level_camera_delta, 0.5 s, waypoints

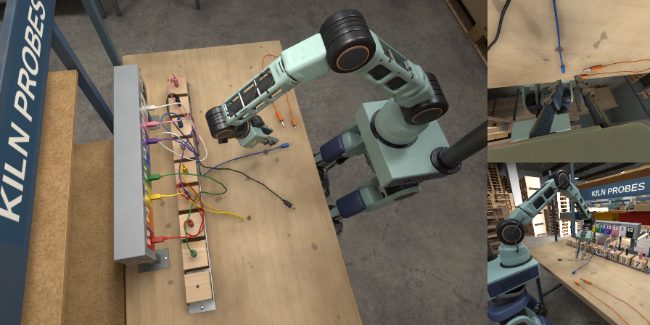R 125 902 510, 57 77 30, -47 0 88, 30. Base. Camera 1008, 4 91 41, 100 -4 0

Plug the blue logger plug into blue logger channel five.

R521540503499522499500 B500500500
